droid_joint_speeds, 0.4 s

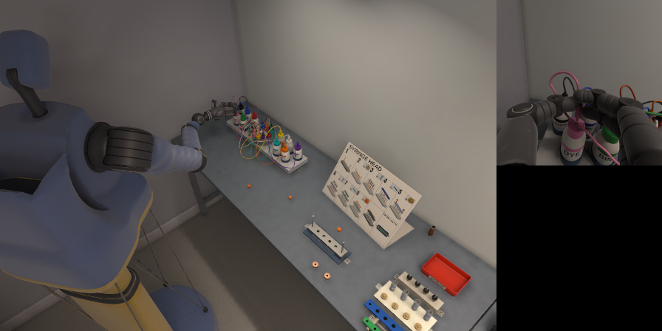R joints 40 1 -48 44 66 -31 110, 1093 -222 177, 77 -63 -13, -62 -78 9, 0, tips 0 -12 160, 15 0 157, -15 15 163. Torso joints 926. Base. Camera -585 -845 1402, 67 24 -70, 23 -97 -10

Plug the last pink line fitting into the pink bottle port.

[0.00, 0.00, 0.00, -0.02, -0.04, 0.00, -0.02, 1.00, 0.000, 0.000, 0.000, 0.000, 0.000, 0.000, 0.000, 0.000, 0.000, 0.000, 0.000, 0.000, 0.000]
